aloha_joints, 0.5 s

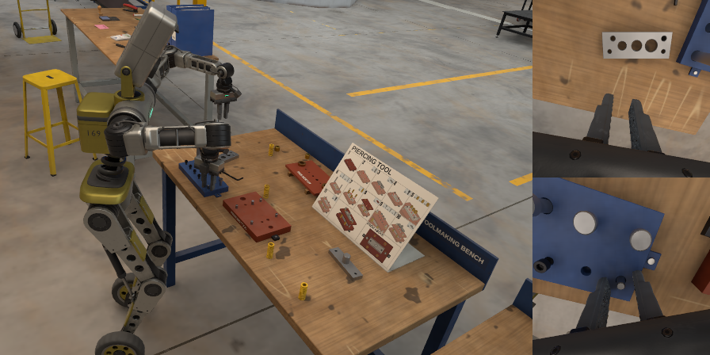R joints 99 6 -118 108 -89 62 41, 326 15 38, 0 0 -100, 85 -53 0, 29. L joints 128 76 -123 113 -81 90 -26, 376 360 190, 0 0 -100, -87 -50 0, 21. Torso joints 415. Base. Camera 322 -1542 1032, 13 85 -51, 99 -9 10
[2.235, 1.322, -2.154, 1.970, -1.406, 1.569, -0.449, 0.19, 1.726, 0.108, -2.067, 1.877, -1.560, 1.074, 0.716, 0.26, 0.415, 0.000, 0.000, 0.000]

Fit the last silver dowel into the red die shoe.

[2.235, 1.322, -2.154, 1.970, -1.406, 1.569, -0.449, 0.19, 1.726, 0.109, -2.067, 1.878, -1.560, 1.074, 0.725, 0.00, 0.415, 0.000, 0.000, 0.000]
